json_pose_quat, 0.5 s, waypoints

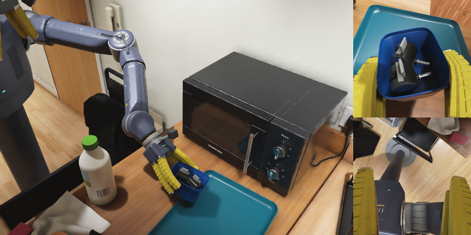R 311 -191 1398, 0 0 -100, -11 -99 0, 110. L 778 -230 1004, 73 -46 -50, -37 -89 28, 90. Camera 861 -839 1738, -14 78 -62, 99 17 -1
{"right": {"position": [0.311, -0.191, 1.398], "rotation": [0.000, -0.998, 0.057, 0.001], "gripper": 0.110}, "left": {"position": [0.778, -0.230, 1.004], "rotation": [0.216, 0.860, -0.102, 0.451], "gripper": 0.090}}

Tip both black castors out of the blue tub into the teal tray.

{"right": {"rotation": [0.001, -0.998, 0.057, 0.001]}, "left": {"position": [0.797, -0.275, 1.007], "rotation": [0.329, 0.866, 0.031, 0.376], "gripper": 0.086}}
